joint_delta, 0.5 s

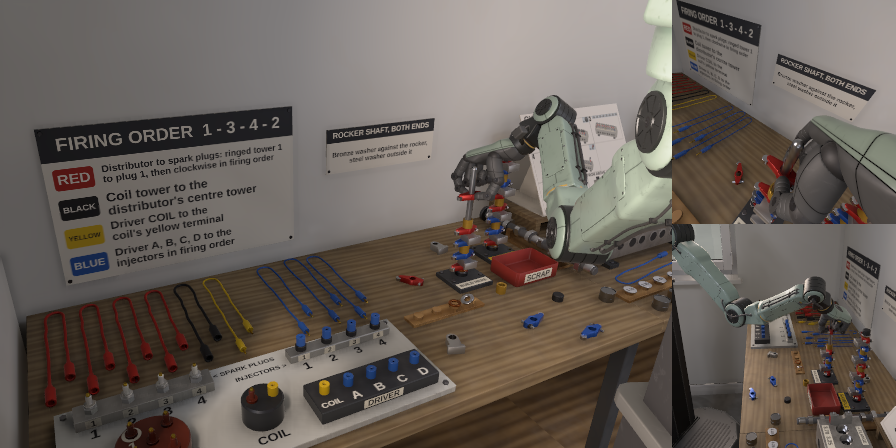R joints 11 43 78 39 -102 -26, 727 33 1017, -20 26 -94, 80 60 0, 8, tips 22 36 129, 24 73 131, 8 54 76, -13 52 68. Torso joints 645. Base. Camera -478 439 1501, 91 -7 -41, -6 -100 2

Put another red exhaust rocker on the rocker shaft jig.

R501501405516529382502t500499500i500501500m500499501r500499500 B500500500
